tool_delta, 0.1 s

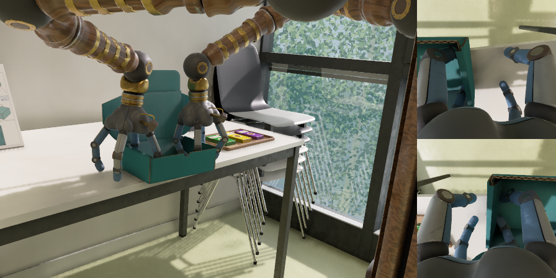R -3 357 1210, 10 99 8, -99 9 5, 70, tips 0 -44 179, 47 3 179, 3 46 179, -43 0 179. L -211 357 1024, -9 99 -8, -5 -9 -99, 114, tips 0 65 179, 66 -6 180, 6 -68 180, -64 0 179. Base. Camera 1128, 2 24 97, 100 -6 0

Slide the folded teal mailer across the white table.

R493493504501499500497t500500500i495495500m495497500r500500500 L491507502499499500486t500500500i493507499m496505499r500500500 B500500500
